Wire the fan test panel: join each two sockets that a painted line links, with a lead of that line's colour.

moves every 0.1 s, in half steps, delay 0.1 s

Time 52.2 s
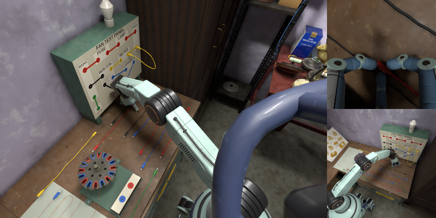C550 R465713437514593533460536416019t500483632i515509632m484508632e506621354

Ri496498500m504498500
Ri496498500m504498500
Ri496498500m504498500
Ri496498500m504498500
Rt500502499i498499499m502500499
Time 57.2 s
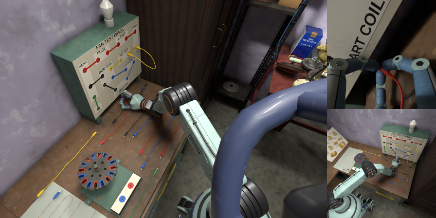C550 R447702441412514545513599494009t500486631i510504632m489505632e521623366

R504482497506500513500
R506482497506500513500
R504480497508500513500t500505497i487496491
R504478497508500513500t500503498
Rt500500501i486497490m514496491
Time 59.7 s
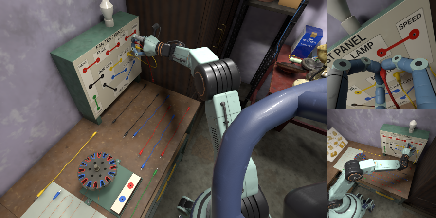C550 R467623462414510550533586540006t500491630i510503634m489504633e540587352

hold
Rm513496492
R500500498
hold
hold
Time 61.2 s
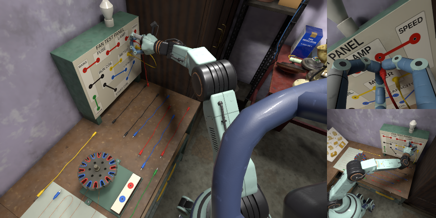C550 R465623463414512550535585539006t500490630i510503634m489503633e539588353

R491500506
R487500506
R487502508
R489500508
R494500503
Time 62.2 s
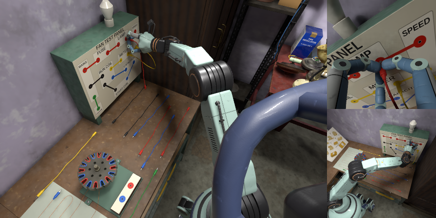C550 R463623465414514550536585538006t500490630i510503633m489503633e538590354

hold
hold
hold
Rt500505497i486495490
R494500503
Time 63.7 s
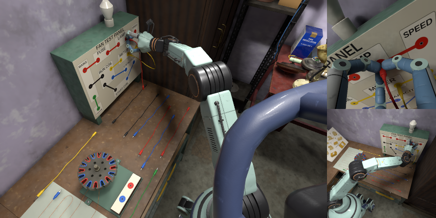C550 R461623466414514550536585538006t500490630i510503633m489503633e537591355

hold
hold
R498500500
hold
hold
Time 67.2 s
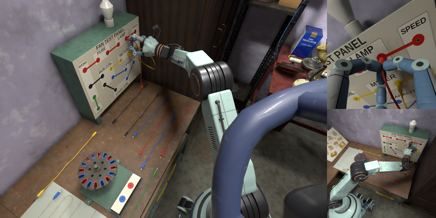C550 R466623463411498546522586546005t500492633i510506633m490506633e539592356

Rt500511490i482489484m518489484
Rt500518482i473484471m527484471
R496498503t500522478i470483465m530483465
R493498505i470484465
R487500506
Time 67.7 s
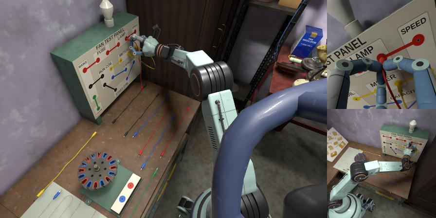C550 R466623463411499546522586546005t500492633i510506633m490506633e539592356

R483500509
R479500509m530483466
R477502510
R478504512
R482504511
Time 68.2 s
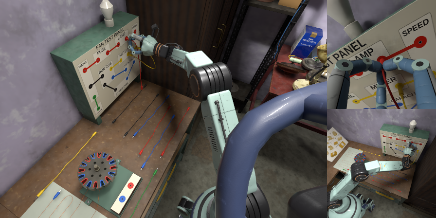C550 R464622464411498546522586546005t500492632i510506633m489506633e538593357

R480504511
hold
hold
R491502506t500513489i481489483m520489483
R498500500t500501499i497499499m503498499
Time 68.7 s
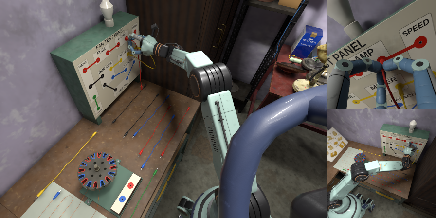C550 R464622464411499546522586546005t500492632i510506633m489506633e539593357

R500500500t500498500i501501500m499501500
Rt500496500i503502500m497502500
R498500500t500490500i507504500m493504500
Rt500492500i505503500m493504500
Rm497502500
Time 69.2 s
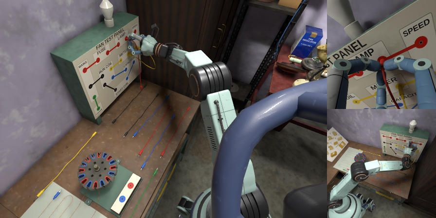C550 R464622464411499546522586546015t500486632i514508633m486508633e539593357

hold
Rm501500500
R504500497t500496501i503502500m498501500
R522498488496504499500
R545498476491506497500
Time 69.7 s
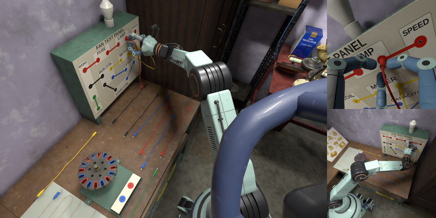C550 R466623463412499547523587544024t500480633i518510633m483510633e540591355

R567498463489510496500t500499500
R582502456485512494500
R591506451477514496500
R599512449469516495500
R603514451457518495500
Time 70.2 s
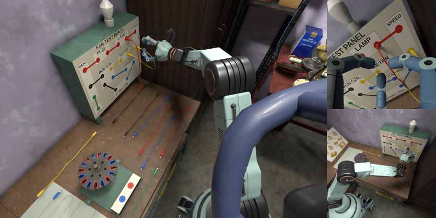C550 R489624451418512556530592525026t500479633i519511633m482510633e547575341

R596520458446520495500
R572548472439520496500
R542578487435518497500
R516592501435516497500
R505594505439516498500
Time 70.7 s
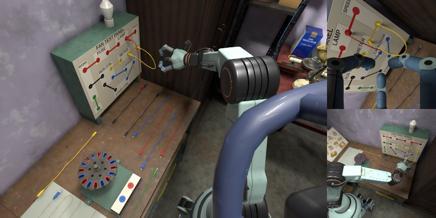C550 R505641445429546553533589468026t500479633i519511633m482510633e551571336

R499592506441516498500
R499592506441516498500
R499594506442518495500
R495594507442518495500
R486588512446514493500
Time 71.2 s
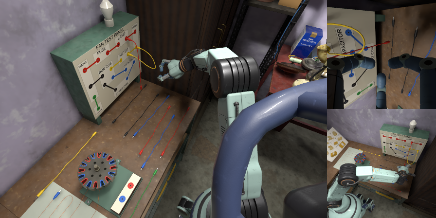C550 R505666447437571531526558423026t500479633i519511633m482510633e549582350

R475580518454512491500
R461558525468508491500
R448534529478504491500
R442520530486504490500
R438516530492502491500
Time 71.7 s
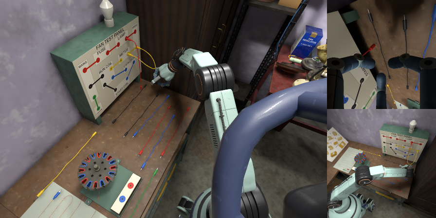C550 R494681453446583513525531408026t500479633i519511633m482510633e542601364

R439524526
R445534521502496500500
R454542516502494502500
R465540510
R483526505500498502500
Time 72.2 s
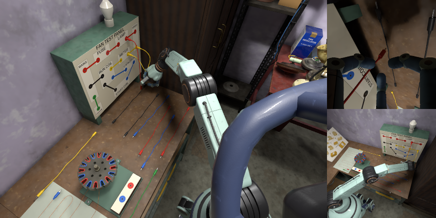C550 R480690458447584511528529409026t500479633i519511633m482510633e536616370

hold
hold
hold
R490512500503500504500
R482524501505500507500
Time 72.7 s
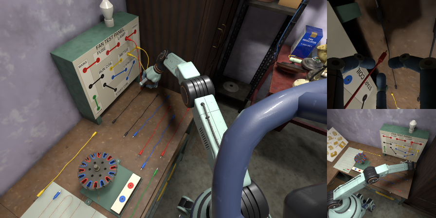C550 R479692458445583511528531409026t500479633i519511633m482510633e536618371

R480530501506500509500
R482528501504500510500
R484522501503500506500
R488518500
hold
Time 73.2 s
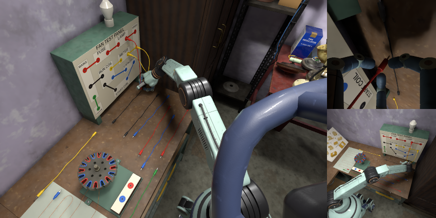C550 R474698458441579514526535410026t500479633i519511633m482510633e534621371

R498502500
Rt500506500i495497500m505497500
hold
Rm505497500
Rt500504499i495497499m505497499
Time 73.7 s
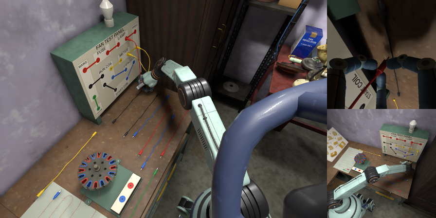C550 R474699458441579514526535410016t500485633i514508633m486508633e534621371

Rt500504500i495497500m505497500
Rt500504500m505497500
Rt500499500i495498500m501500500
Rt500501498i498499498m503498497
Rt500505496i494497495m507496494
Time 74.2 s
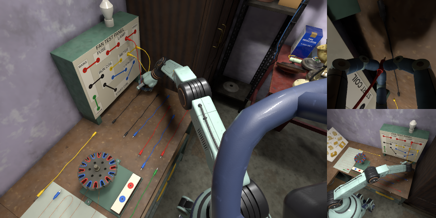C550 R474699458441579514526535410009t500486633i510506633m489506634e534621371

Rt500508495i492495493m510494492
Rt500506497i494497496m508495495
Ri495497496m507495495
hold
hold
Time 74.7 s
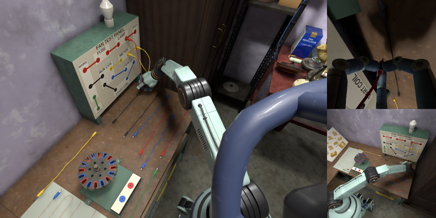C550 R474699458441579514526535410007t500488632i509505632m490506632e534621371

R511480494
R524456488500502502500
R538438482503500504500
R544432474507496505500
R554428471511494508500t500505497m507494495
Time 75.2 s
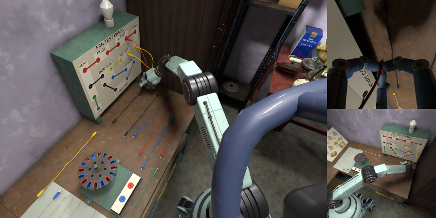C550 R481687455438577516525538411007t500488632i509505632m490506632e538607366

R558430468516494510500t500506496i493496494m508493494
R564428467520494509500t500507496i492495494m509493493
R564426467524494510500t500508495i490495492m511494492
R565416477532492511500
R563408490542490511500i491495493
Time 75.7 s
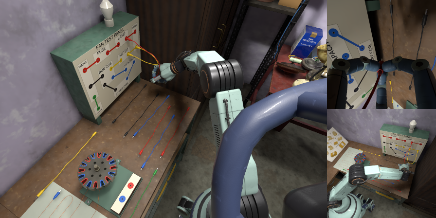C550 R498666447430566528525560424006t500489632i509505632m491506632e548585353

R554402507549490512500
R544396523555488513500
R525400542561486512500
R501412557560484510500
R477424569560482510500
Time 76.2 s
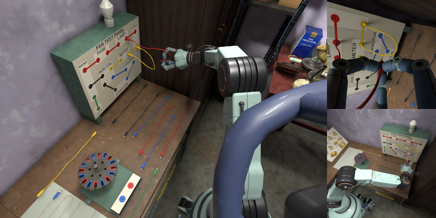C550 R507638455420538546524591466006t500489632i509505632m491506632e554579347

R457438574558480511500
R445454570552482510500
R441464562544484509500
R437476551532486507500
R436486541523488504500
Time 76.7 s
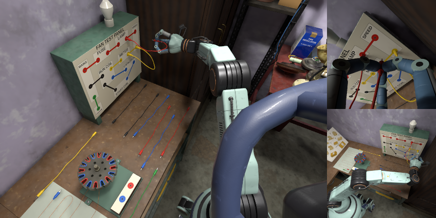C550 R493625472410512543518598512006t500489632i509505632m491506632e552594362

R437492535519490503500
R442496530519490503500
R455500524517492503500
R465502520513494504500
R472500517511496504500t500506497i492495494m509494494
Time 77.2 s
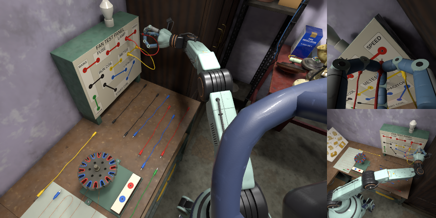C550 R479623479407503536514595528006t500489632i509505632m491506632e548611371

R478500512511496502500t500505497i494496495m507495495
R487500506
hold
hold
hold
R498500500502510500500
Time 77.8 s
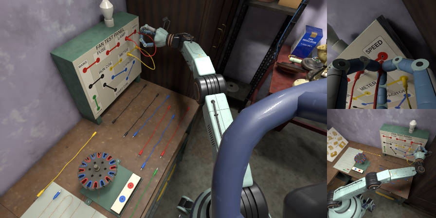C550 R476623481406501534513594533006t500488632i509505632m491506632e548617374

R496500501502518502500
R495500497502520502500i493496495m508494494
R496502499502518500500i493497495m507494495
R492500503502512498500
R489500506
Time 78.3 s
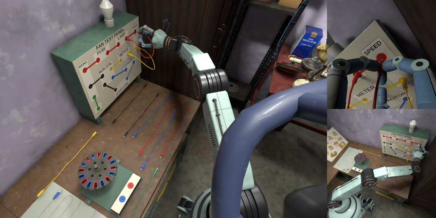C550 R475623481412499547517593533006t500488632i509505632m491506632e544606368

R489500506
R489500506
Ri493496495m508495494
Rt500506497i492495495m509494494
R492502503t500507496i491495494m510494493
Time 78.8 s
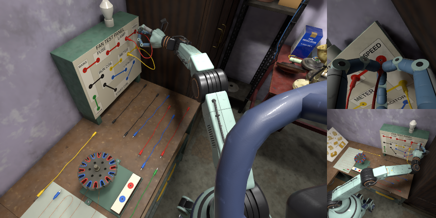C550 R474623482412499548518593533006t500489631i509505631m490506632e544607368

Ri491495493m511493492
hold
R490502504m511493493
R487502506
hold
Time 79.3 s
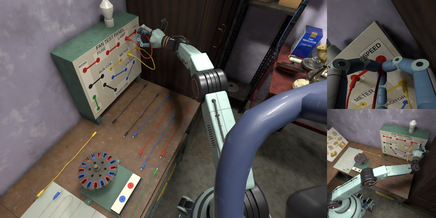C550 R474623482412499548518593533006t500489631i509505631m491506632e543608368

hold
hold
hold
R496500501
R504500497
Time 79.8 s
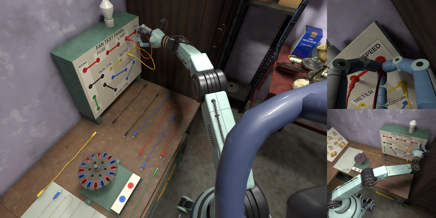C550 R474623482412500548518593533006t500489631i509505631m491506632e543608368

R509500494
R513500494t500506497i493496495m509494493
R512500496t500505497i494497496m508495494
hold
hold
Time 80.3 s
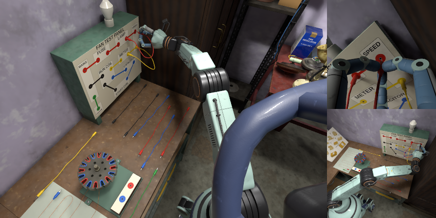C550 R476623481412500548517593533006t500488632i509505632m491507632e544606367

hold
R498500498501496504500
R494500499503494506500
R492500503503496504500
R491500506500498502500
R490498504
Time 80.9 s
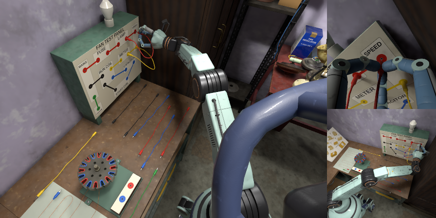C550 R474623482411497545514593534006t500488632i509505632m491507632e544609369

R490500504
hold
R494500503t500506497i493496496m508493494
Rt500507496i492495495m509493493
Ri491495494m511492492
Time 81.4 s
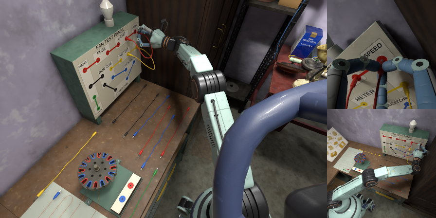C550 R473623482411496545514593534006t500489632i509505632m491507632e544610370

hold
hold
R494500503
R493500505
R489498506
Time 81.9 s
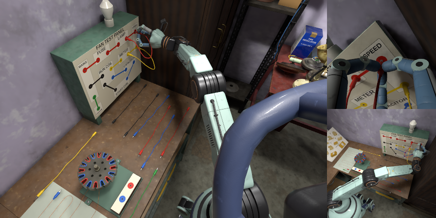C550 R473623482411497545514593534006t500489632i509505632m491507632e544611370

R487498506
hold
hold
hold
hold
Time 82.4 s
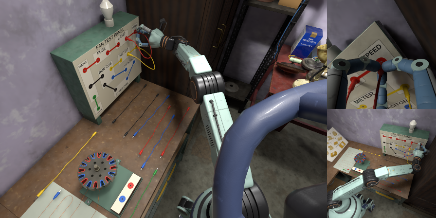C550 R472623483411497545514593534006t500489631i509505631m490507632e543612370

R490500504t500509495i489494492m514490489
R487500506t500515489i482490484m520487480
R485500507t500517487i479488480m524485476
R481500507i478488479m524485475
R479500509t500517487
R477500510i478487478m524485476
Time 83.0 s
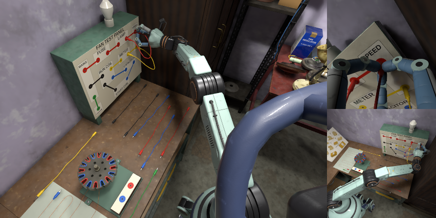C550 R471623483411497545514593534006t500489631i509505631m490507632e543614371

R473500510
R472500513
hold
R479500509
hold
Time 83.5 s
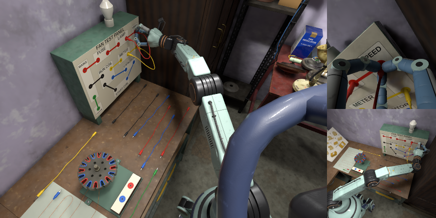C550 R470623484411496545514593534006t500489630i508505631m490507632e542616372

hold
R490500504t500509495i488493491m514491490
R500500500t500499500i499500500m501500500
R500500500t500498500i501501500m499501500
Rt500496500i504502500m496502500
